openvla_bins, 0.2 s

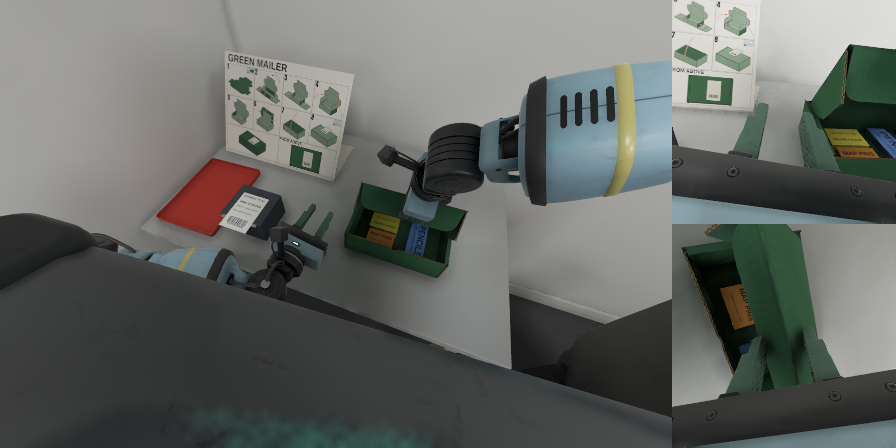R 156 -44 520, 1 19 98, 34 -92 17, 39. L -36 -24 557, 43 -72 55, 89 42 -15, 34. Base. Head 16 55. Camera 563, 0 -57 -82

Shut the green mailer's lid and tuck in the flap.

124 140 132 150 136 122 87 95 139 121 152 101 161 79 128 128 128 128 128
